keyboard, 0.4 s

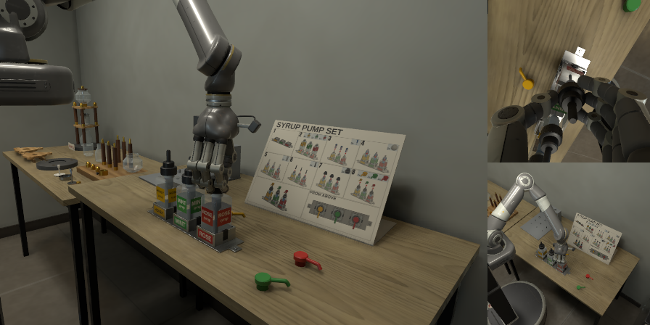R -56 227 757, 0 100 0, -42 0 -91, 40, tips 0 -28 176, 30 22 176, 0 35 179, -30 21 177. Base. Camera 381, 1 23 97, 100 -3 0

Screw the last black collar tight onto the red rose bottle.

> d2 s2 e41 x15 thumb 0 -3 1 index 0 2 1 middle 0 2 0 ring 0 3 1
